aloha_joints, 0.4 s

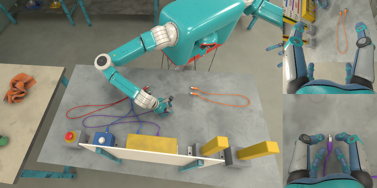R joints -30 72 22 125 -77 64 -98, 291 -396 31, 27 55 -79, 40 -81 -43, 37, tips 0 -25 123, 24 0 123, 0 25 123, -25 0 123. L joints 63 43 -22 99 -68 87 -127, 438 96 271, -14 -79 -59, -98 20 -3, 126, tips 0 73 123, 73 0 123, 0 -73 123, -73 0 123. Torso joints 407. Base. Camera 542 -659 860, -44 20 -87, 52 85 -7
[1.105, 0.755, -0.390, 1.726, -1.195, 1.517, -2.211, 1.00, 0.000, 0.073, 0.123, 0.073, 0.000, 0.123, 0.000, -0.073, 0.123, -0.073, 0.000, 0.123, -0.531, 1.250, 0.379, 2.187, -1.351, 1.117, -1.716, 0.29, 0.000, -0.025, 0.123, 0.024, 0.000, 0.123, 0.000, 0.025, 0.123, -0.025, 0.000, 0.123, 0.407, 0.000, 0.000, 0.000]

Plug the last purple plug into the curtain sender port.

[1.105, 0.755, -0.390, 1.726, -1.194, 1.517, -2.210, 1.00, 0.000, 0.073, 0.123, 0.073, 0.000, 0.123, 0.000, -0.073, 0.123, -0.073, 0.000, 0.123, -0.516, 1.238, 0.333, 2.171, -1.374, 1.101, -1.734, 0.22, 0.000, -0.020, 0.123, 0.019, 0.000, 0.123, 0.000, 0.020, 0.123, -0.020, 0.000, 0.123, 0.407, 0.000, 0.000, -0.001]
